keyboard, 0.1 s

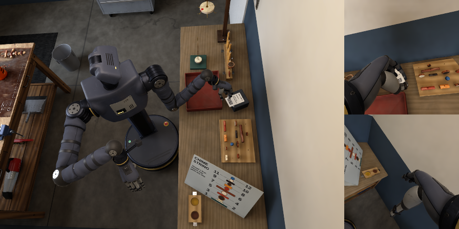R -303 1161 173, 0 100 0, 43 0 -90, 96, tips 15 -12 123, 21 106 124, 4 106 125, -13 107 122, -28 104 102. L 185 1402 686, 9 91 -41, -98 0 -22, 17, tips 15 -24 124, 15 -69 126, 6 -43 74, -10 -40 66, -22 -39 60. Camera 2424, -11 92 38, 99 12 0

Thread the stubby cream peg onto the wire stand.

L> d8 f3 s22 e1 x1
